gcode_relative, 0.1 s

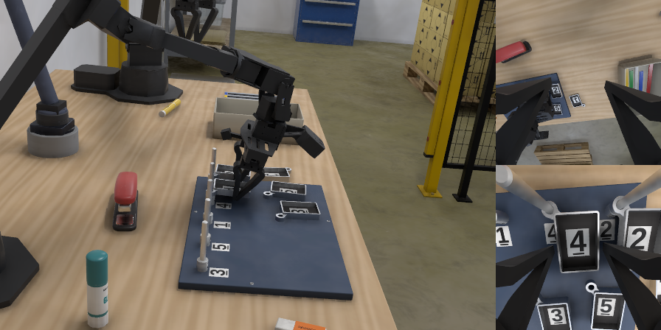R 403 -149 35, -24 -3 -97, -12 99 0, 60. L 273 39 248, -4 -6 -100, 16 99 -7, 66. Camera 488 -1099 472, -7 92 -38, 99 11 8

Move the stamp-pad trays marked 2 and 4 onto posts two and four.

T1 G91 G1 X0.6 Y0.2 Z13.0 A0.0 B-0.2 C0.0 S60.1
